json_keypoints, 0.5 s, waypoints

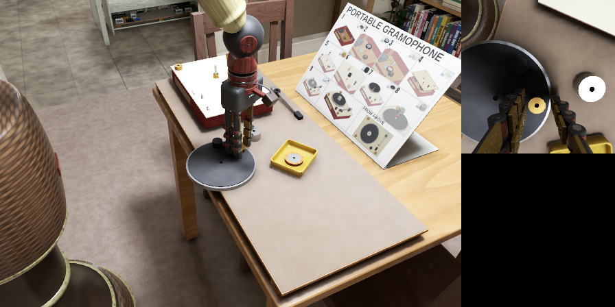R 621 -117 66, 0 0 -100, 91 41 0, 37. Base. Camera 294 -766 658, 32 69 -65, 91 -42 0
{"arm": {"points": [620.5, -117.5, 186.0, 594.7, -128.4, 65.9, 646.5, -105.3, 66.0]}, "base": [0.0, 0.0, 0.000]}

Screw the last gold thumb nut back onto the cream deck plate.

{"arm": {"points": [620.3, -117.4, 185.9, 604.2, -124.2, 65.9, 636.9, -109.5, 66.0]}}
